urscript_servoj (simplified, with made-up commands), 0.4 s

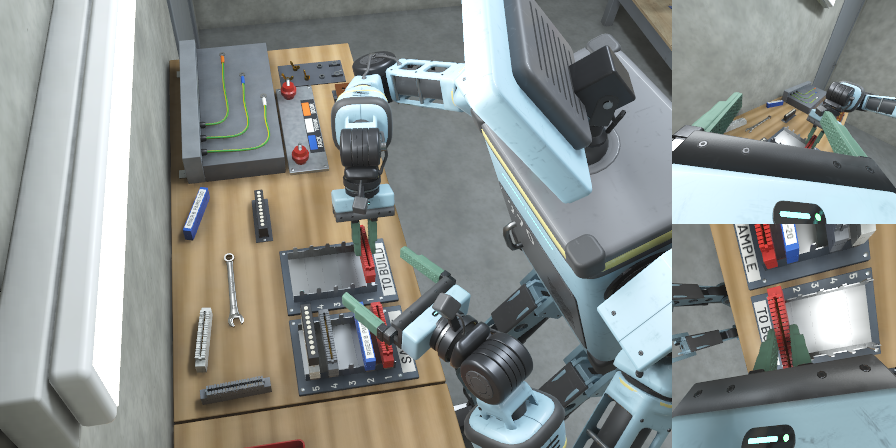R joints 67 58 -48 137 -101 84 -13, 353 -175 84, 6 39 -92, 99 -15 1, 17. L joints 56 27 -18 140 -115 60 3, 419 51 319, 43 -90 -7, -90 -43 -1, 110. Torso joints 437. Base. Camera 653 556 1122, -20 -60 -77, -95 31 0
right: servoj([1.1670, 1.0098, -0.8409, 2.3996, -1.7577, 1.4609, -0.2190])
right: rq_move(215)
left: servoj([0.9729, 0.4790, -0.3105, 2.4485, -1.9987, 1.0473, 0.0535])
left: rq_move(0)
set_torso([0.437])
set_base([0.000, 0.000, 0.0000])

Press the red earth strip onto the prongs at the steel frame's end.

right: servoj([1.1289, 1.0084, -0.8651, 2.3908, -1.8116, 1.4365, -0.2267])
right: rq_move(255)
